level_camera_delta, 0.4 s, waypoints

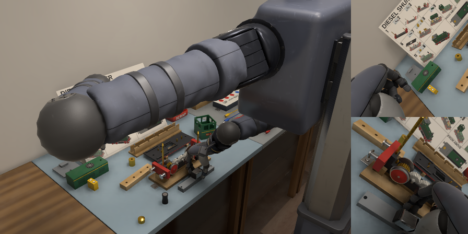R 78 741 958, 0 100 0, -73 0 68, 35, tips 15 22 124, 24 72 125, 6 73 125, -10 41 66, -21 39 60. L -214 513 811, 0 100 0, 48 0 -88, 34, tips 15 -13 125, 15 -80 125, 6 -44 74, -10 -40 66, -21 -39 59. Base. Camera 774, 0 48 88, 100 0 0

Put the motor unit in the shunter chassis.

R500500500500500500487t500507500i500492500m500493500r500500500l500499500 L500500500500500500501t500500500i500500500m500500500r500500499l499500500 B500500500
